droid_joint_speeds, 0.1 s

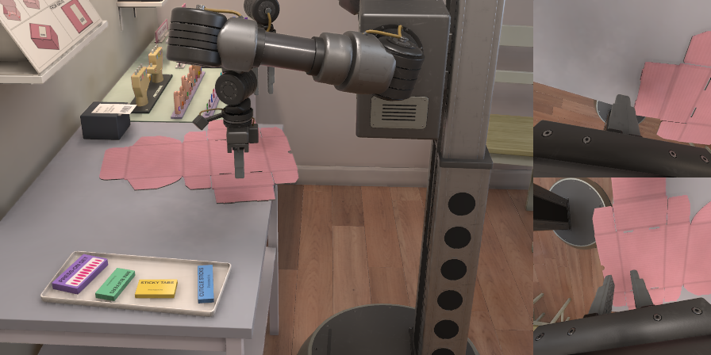R joints 119 18 -102 134 -68 18 -82, 370 -115 208, 0 1 -100, 95 32 0, 27. L joints 105 21 -111 131 -69 1 25, 392 154 101, 0 1 -100, 14 -99 -1, 0. Torso joints 681. Base. Camera 149 1578 798, 11 -89 -44, -99 -12 -2

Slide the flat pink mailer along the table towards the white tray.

[-0.27, 0.50, -0.28, 0.04, -0.11, -0.38, 0.96, 0.99, -0.11, -0.64, 0.13, -0.32, -0.05, 0.05, 0.47, 1.00, 0.000, 0.000, 0.000, 0.00]
